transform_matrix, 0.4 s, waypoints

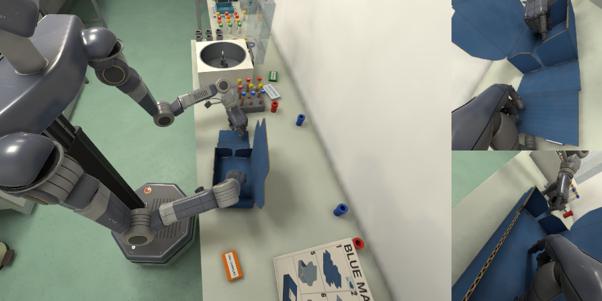R 510 -44 15, 22 0 -98, 4 100 1, 63, tips 13 -7 124, 14 97 126, 6 45 63, -10 43 56, -22 42 51. L 514 250 5, 9 -11 -99, -57 81 -14, 29, tips 14 -16 108, 16 -76 108, 6 -43 74, -10 -40 66, -22 -39 60. Base. Camera 487 -425 838, -2 57 -82, 100 3 0
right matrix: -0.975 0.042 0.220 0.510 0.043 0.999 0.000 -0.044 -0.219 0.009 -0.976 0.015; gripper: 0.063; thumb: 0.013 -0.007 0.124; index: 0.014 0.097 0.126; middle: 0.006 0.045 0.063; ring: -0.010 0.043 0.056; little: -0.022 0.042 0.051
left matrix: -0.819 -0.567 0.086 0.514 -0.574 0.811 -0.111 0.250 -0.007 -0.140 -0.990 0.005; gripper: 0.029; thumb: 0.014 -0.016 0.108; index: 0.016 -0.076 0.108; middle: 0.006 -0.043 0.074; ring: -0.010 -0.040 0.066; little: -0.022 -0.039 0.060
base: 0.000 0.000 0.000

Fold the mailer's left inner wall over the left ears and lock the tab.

right matrix: -0.977 0.045 0.206 0.511 0.044 0.999 -0.009 -0.046 -0.206 0.000 -0.978 -0.001; gripper: 0.048; thumb: 0.015 0.007 0.126; index: 0.015 0.086 0.128; middle: 0.006 0.046 0.063
left matrix: -0.823 -0.542 0.172 0.514 -0.569 0.783 -0.251 0.239 0.001 -0.305 -0.952 0.032; gripper: 0.026; thumb: 0.019 -0.018 0.106; index: 0.016 -0.077 0.107; little: -0.021 -0.039 0.060
